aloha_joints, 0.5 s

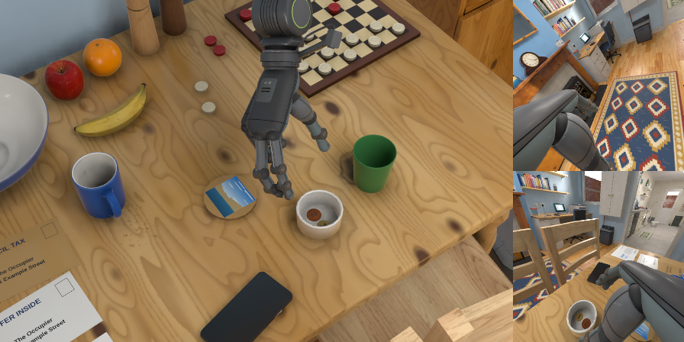R joints -16 66 85 95 -30 7, 478 -678 873, 22 45 -87, 91 -42 1, 99, tips 18 -2 148, 29 115 150, 7 115 149, -12 48 79, -26 47 71. L joints 38 16 101 13 -101 13, 729 265 1028, 0 0 -100, -100 0 0, 114, tips 18 13 147, 25 -124 148, 5 -124 149, -15 -125 145, -33 -123 122. Torso joints 811. Camera 1193 -583 1816, -59 -14 -80, -20 98 -3
[0.670, 0.282, 1.759, 0.224, -1.755, 0.226, 1.00, 0.018, 0.013, 0.147, 0.025, -0.124, 0.148, 0.005, -0.124, 0.149, -0.015, -0.125, 0.145, -0.033, -0.123, 0.122, -0.275, 1.159, 1.480, 1.656, -0.526, 0.130, 0.87, 0.018, -0.002, 0.148, 0.029, 0.115, 0.150, 0.007, 0.115, 0.149, -0.012, 0.048, 0.079, -0.026, 0.047, 0.071, 0.811]

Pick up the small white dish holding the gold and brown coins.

[0.671, 0.281, 1.759, 0.223, -1.756, 0.226, 1.00, 0.018, 0.013, 0.147, 0.025, -0.124, 0.148, 0.005, -0.124, 0.149, -0.015, -0.125, 0.145, -0.033, -0.123, 0.122, -0.242, 1.072, 1.407, 1.667, -0.518, 0.103, 0.88, 0.018, -0.003, 0.148, 0.029, 0.115, 0.150, 0.007, 0.115, 0.149, -0.012, 0.048, 0.079, -0.026, 0.046, 0.071, 0.811]
